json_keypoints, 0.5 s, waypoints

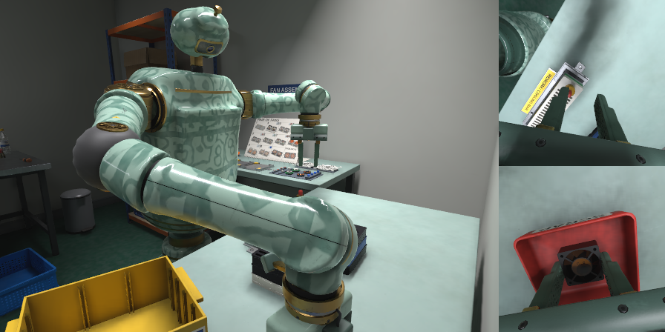R 584 -398 827, 0 1 -100, 28 96 1, 49. L 377 179 986, 1 -1 -100, 97 26 1, 36. Base. Camera 671 -682 1179, -50 84 -22, 86 51 -1
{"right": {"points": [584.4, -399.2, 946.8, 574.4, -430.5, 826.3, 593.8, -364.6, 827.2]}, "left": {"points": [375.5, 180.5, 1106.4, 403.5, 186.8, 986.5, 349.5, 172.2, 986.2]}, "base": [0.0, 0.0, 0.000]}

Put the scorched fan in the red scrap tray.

{"right": {"points": [583.7, -397.7, 940.7, 572.4, -435.8, 820.4, 595.2, -357.3, 821.1]}, "left": {"points": [375.3, 180.7, 1106.4, 403.3, 186.9, 986.6, 349.4, 172.3, 986.3]}, "base": [0.2, -0.2, 0.000]}
